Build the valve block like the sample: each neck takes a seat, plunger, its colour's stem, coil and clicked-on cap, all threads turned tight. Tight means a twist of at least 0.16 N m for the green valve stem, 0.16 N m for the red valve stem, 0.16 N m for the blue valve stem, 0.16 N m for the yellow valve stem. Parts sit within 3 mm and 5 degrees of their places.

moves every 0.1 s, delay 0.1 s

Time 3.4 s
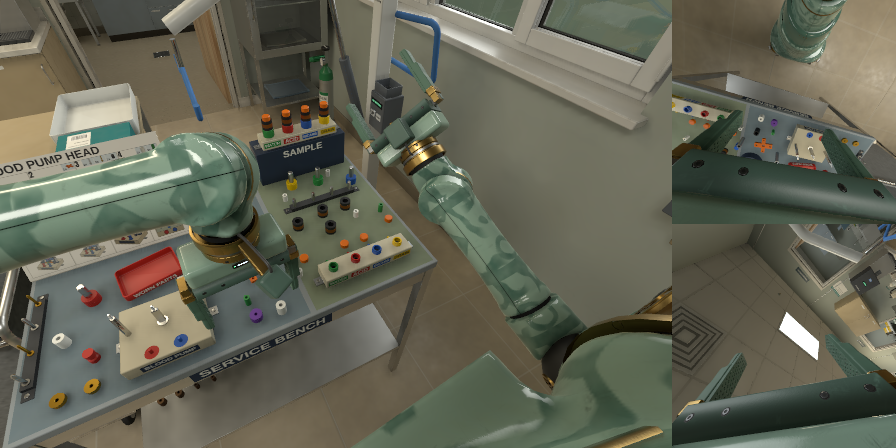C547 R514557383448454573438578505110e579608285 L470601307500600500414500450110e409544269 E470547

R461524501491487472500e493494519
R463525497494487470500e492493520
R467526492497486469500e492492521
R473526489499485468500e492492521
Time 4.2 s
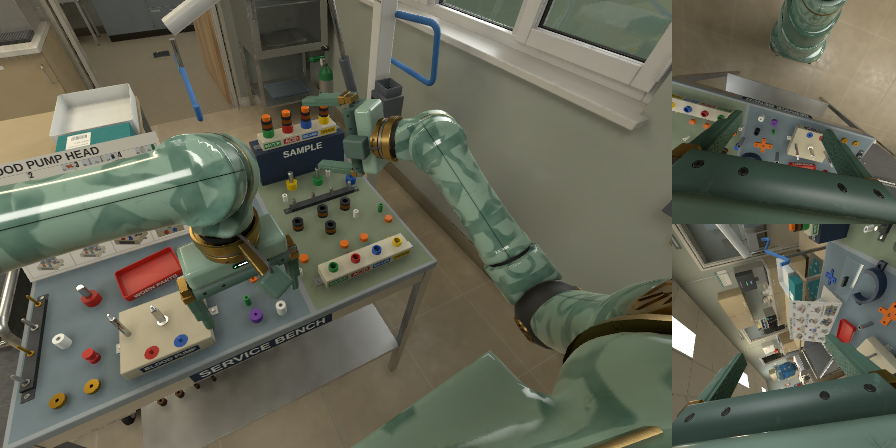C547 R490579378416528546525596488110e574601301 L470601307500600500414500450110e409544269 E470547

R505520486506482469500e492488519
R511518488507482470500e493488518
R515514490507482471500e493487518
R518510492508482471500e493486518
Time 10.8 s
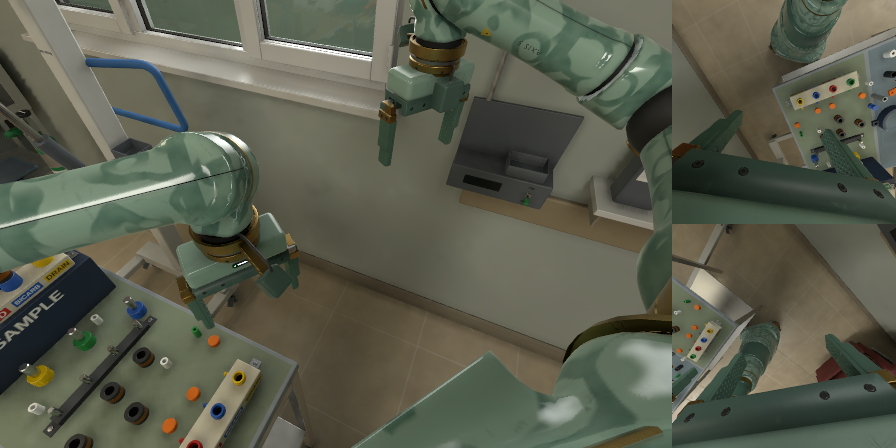C547 R532574358500600500587500550110e592543326 L470601307500600500414500450110e409544269 E470547

L500500500
hold
hold
hold
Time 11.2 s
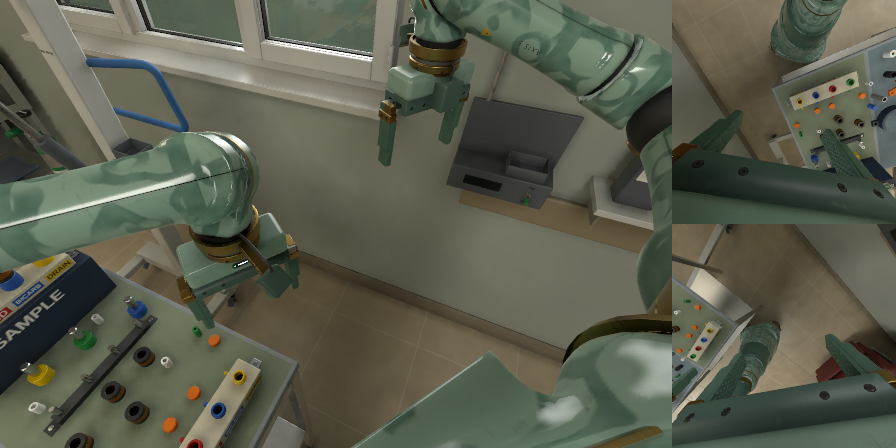C547 R532574358500600500587500550110e592543326 L470601307500600500414500450110e409544269 E470547

hold
hold
hold
R500501500 L500501500
R500504499e501500500 L500504499e500496501
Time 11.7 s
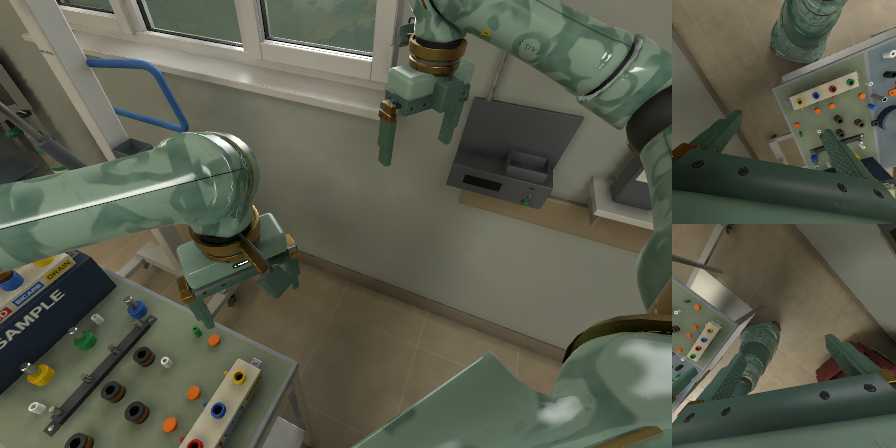C547 R532574358500600500587500550110e592543326 L470601307500600500414500450110e409544269 E470547

R500509499e502502499 L500509499e500494502
R500514500e503507499 L499514499e500498502
R500518500e502512500 L500519500e500504502
R500523500e502517500 L500524500e500510502
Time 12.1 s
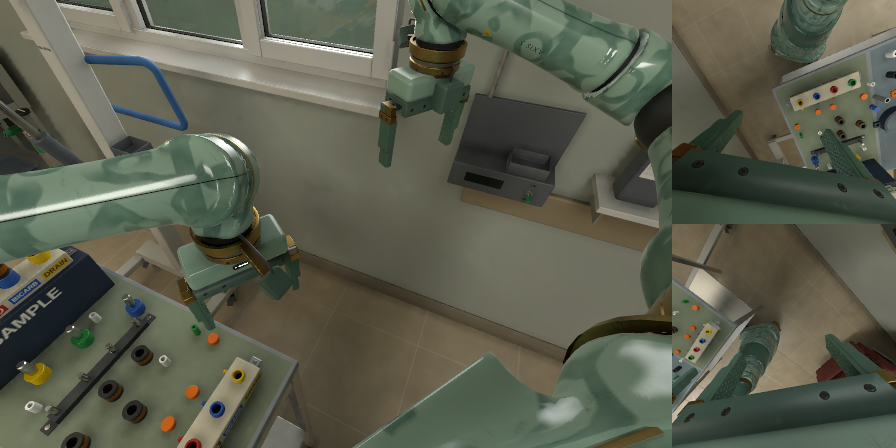C547 R532575358500600500587500550110e593541326 L470601306500600500414500450110e409539269 E470547

R500525500e502518500 L500525500e500512502
R500523500e502517500 L499522500e500513502
R500519499e501516501 L500519499e500512502
R500520499e501518501 L500520499e500514503
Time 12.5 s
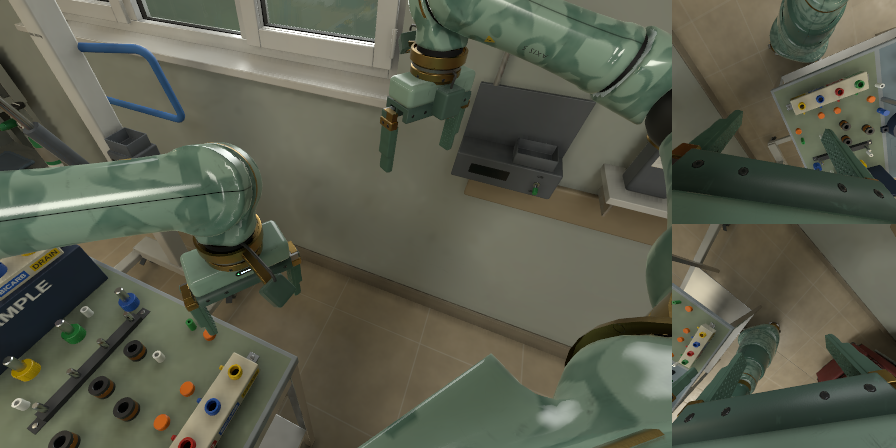C547 R532576357500600500587500550110e594540325 L471603305500600500414500450110e410536269 E470547

R500521500e500520501 L500521499e500516503
R500518500e500517501 L499518500e500514503
R500518500e501517501 L499518500e500513503
R500521499e500520502 L500521499e500516503
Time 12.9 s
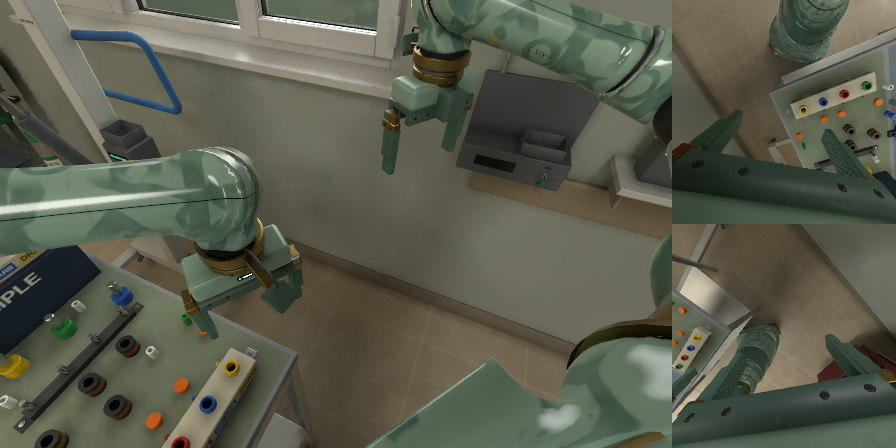C547 R533576355500600500587500550110e595539324 L472603304500600500413500450110e410533269 E470547

R500520500e500520502 L500520500e500515503
R500520500e501519502 L500521500e500515504
R500521499e501520502 L500521499e500516504
R500522499e501522502 L500522499e500517504
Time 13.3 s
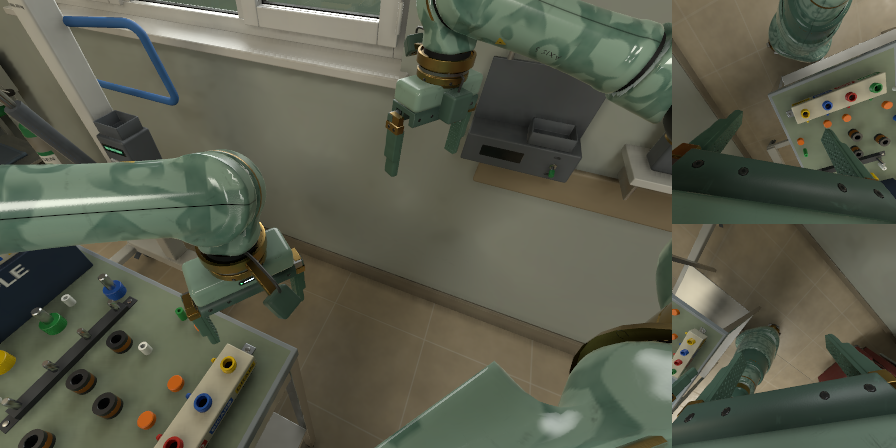C547 R534576354500600500587500550110e597538323 L473603302500600500413500450110e411530269 E470547

R500522499e500523502 L500522500e499517505
R500521500e500522502 L500522500e500517505
R500522500e501521502 L500522499499499500500e500516505
R500523499e501522502 L499522499e500516505
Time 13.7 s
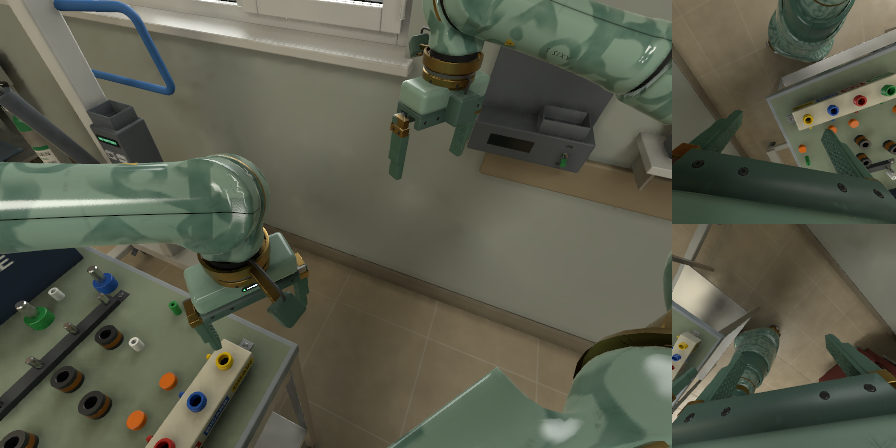C547 R535576351500600500587500550110e599538321 L474603300500600500413501450110e412528268 E470547

R500522499e501522502 L500522499500500500500e500516505
R501521499e501521502 L500521500e500514505
R501517499e500521502 L500518500e500511505
R500513499e500518503 L500513499e500508503
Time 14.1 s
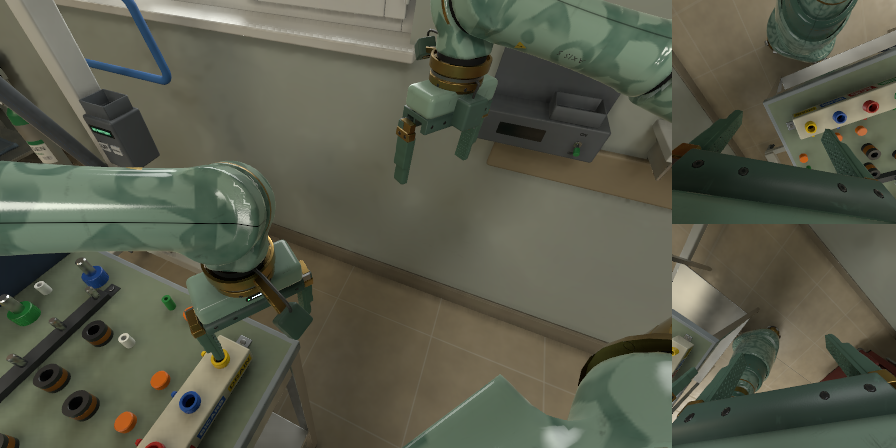C547 R537576349500600500587500550110e601537319 L476602297500600500414500450110e414524267 E470547

R500507499e500511502 L500507499e501501501
Le501497500
hold
L500501499
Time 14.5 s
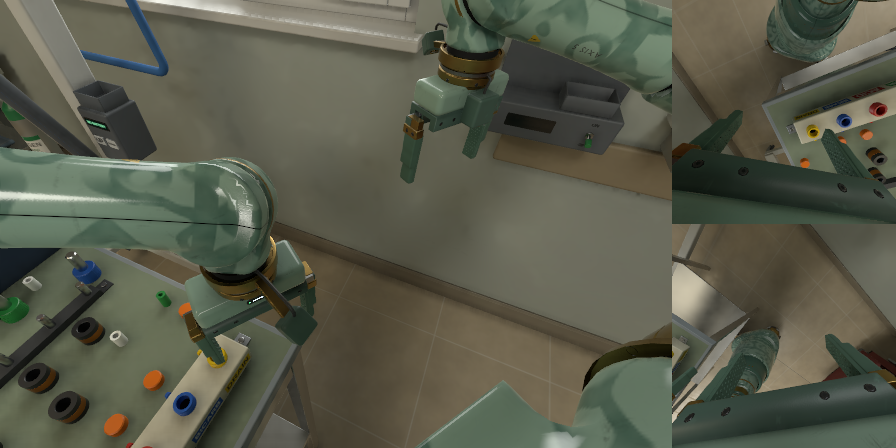C547 R538573346500600500587500550110e602537318 L477600295500600500414500450110e415519266 E470547

hold
hold
E502500
E519499
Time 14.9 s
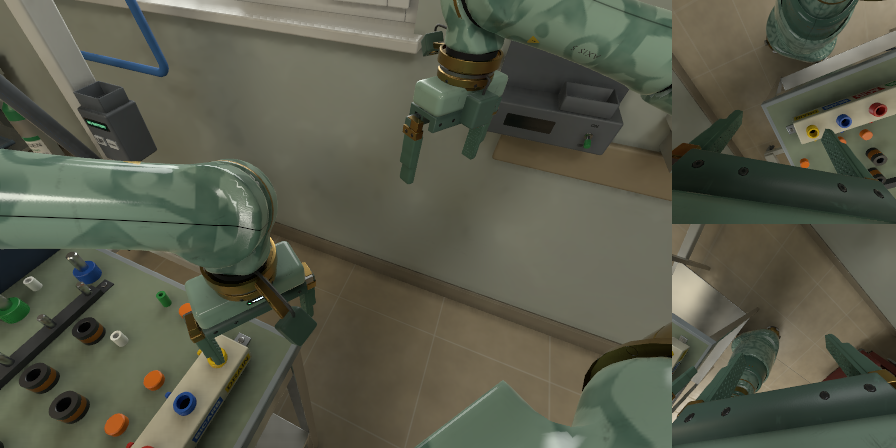C547 R538573346500600500587500550110e602537318 L477600295500600500414500450110e415520266 E470547

E548498
E581496
E603495
E608495
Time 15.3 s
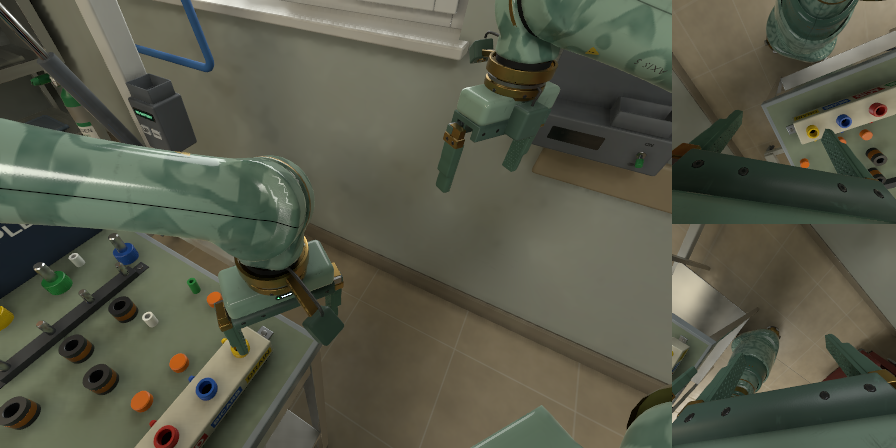C547 R557574339500600500593500535110e615537300 L488601298500600500407500464110e423520279 E479546

E592496
E560497
hold
hold
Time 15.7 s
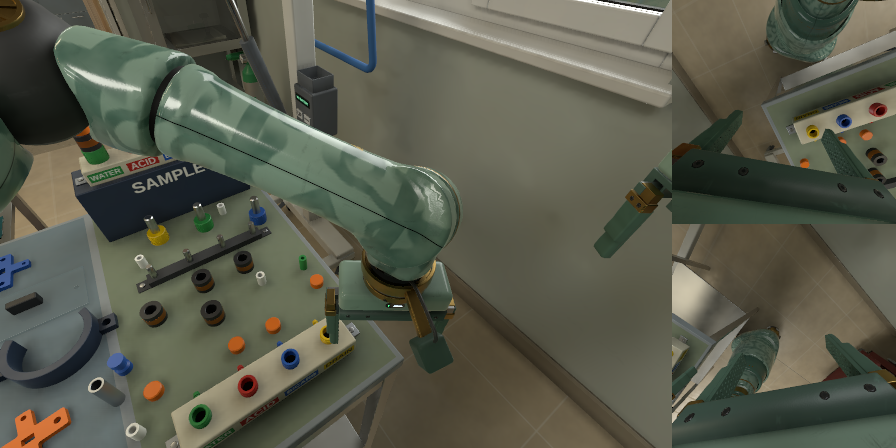C546 R596574307500600500600500496110e634537248 L516601297500600500400500504110e449520305 E503545

hold
hold
hold
hold
L489501505501497500460
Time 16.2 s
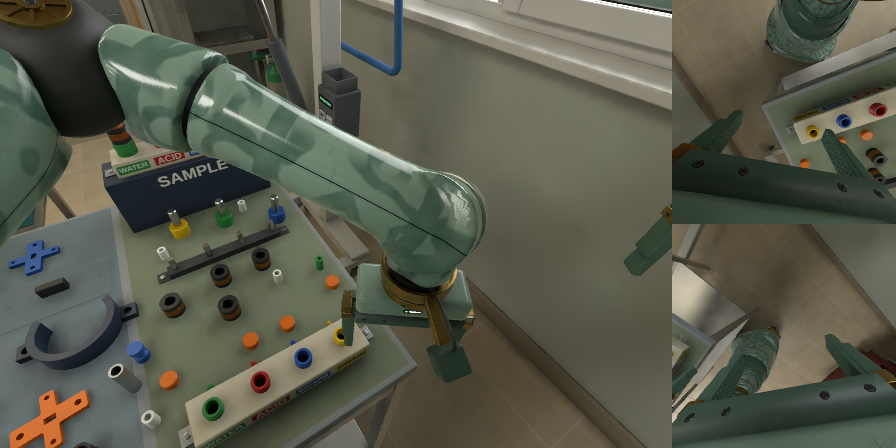C545 R599574303500600500600500491110e635537243 L519601296500600500400500508110e452520307 E505545

L477502512501494500460
L465502518500493500460
L456503523500493500460
L453504525500493500500
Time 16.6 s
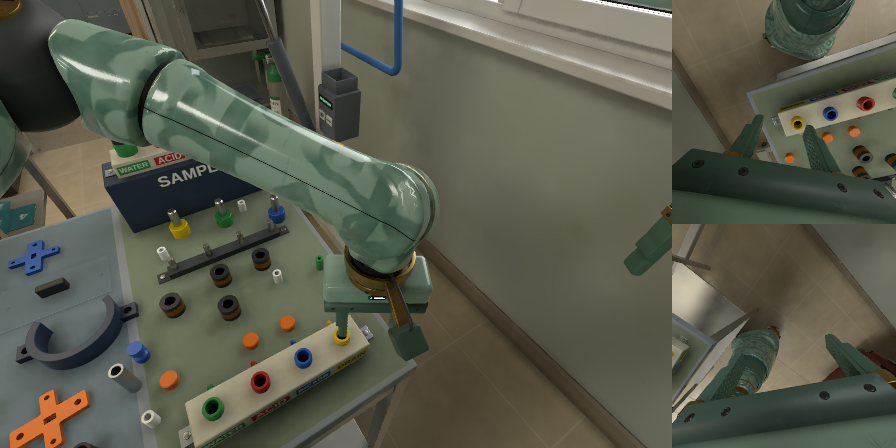C545 R599574303500600500600500492110e635537243 L508602302500600500400500500042e444520308 E505545

L453504525500494500500
L453504525500493500500
L453504524500493501500
L453504525500493501500
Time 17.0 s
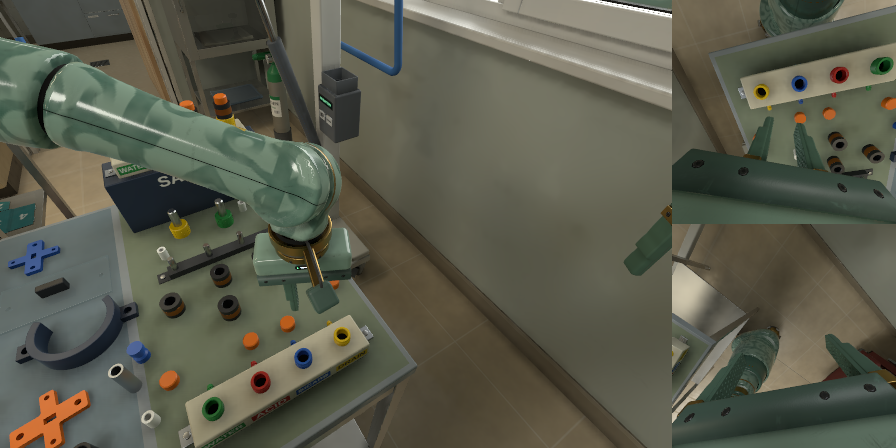C545 R599574303500600500600500491110e635537243 L487604313501600501401501490030e423521307 E505545

L453504525500493500500
L453504525500493500500
L453504525500494500500
L453503526500494501500
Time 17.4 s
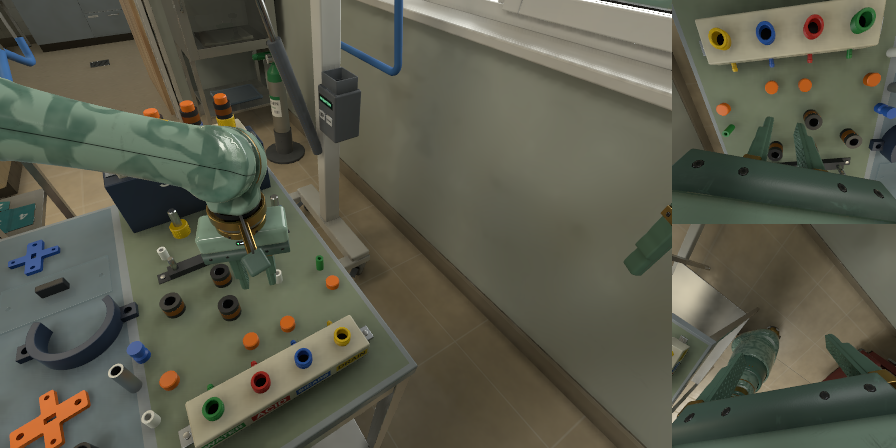C545 R599574303500600500600500492110e635537243 L467606324501600500402501480030e405524301 E505545

L453504526501493501500
L454504525501493500500
L453504525500493500500
L453503526500493500500
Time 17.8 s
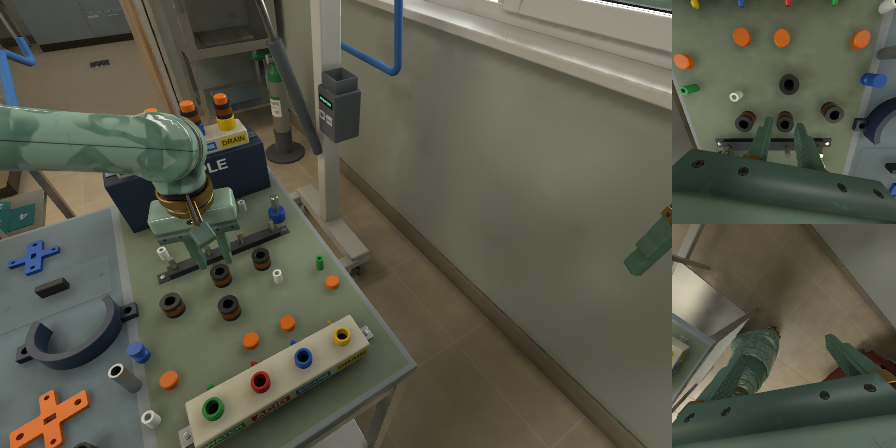C545 R599574303500600500600500491110e635537243 L446608335501600500405501470030e393528295 E505545

L454504526501493500500
L454504526501493501500
L455503525501493501500
L460503521501493500500
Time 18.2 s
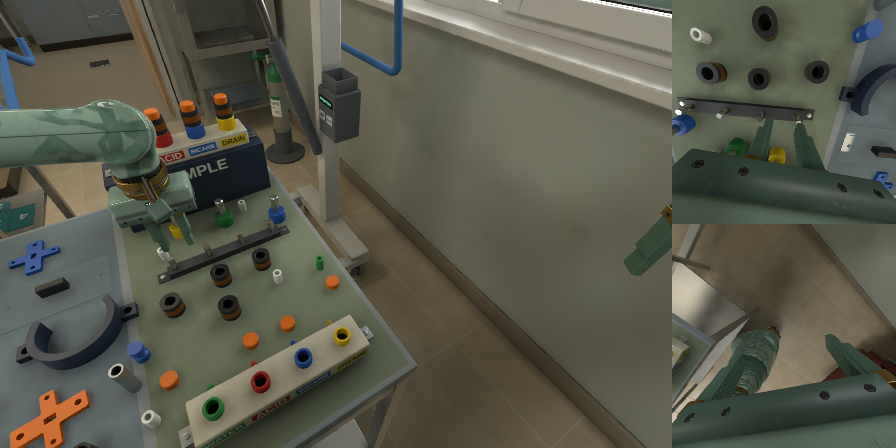C545 R599574303500600500600500491110e635537243 L426610346500600500408500460030e387531290 E505545

L468502517501494500500
L478501513500493501500
L487500508500493501500
L494500504
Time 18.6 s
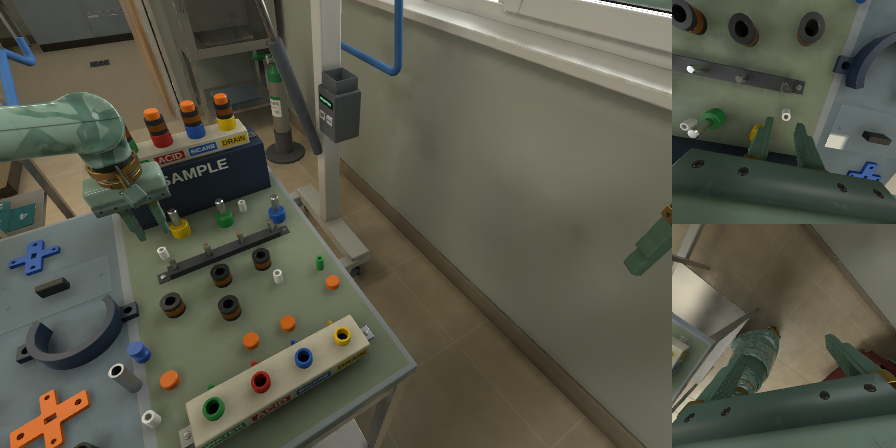C545 R599574303500600500600500491110e635537243 L413611353500600500413500451030e386534289 E505545

L498500501501499500500
hold
hold
hold
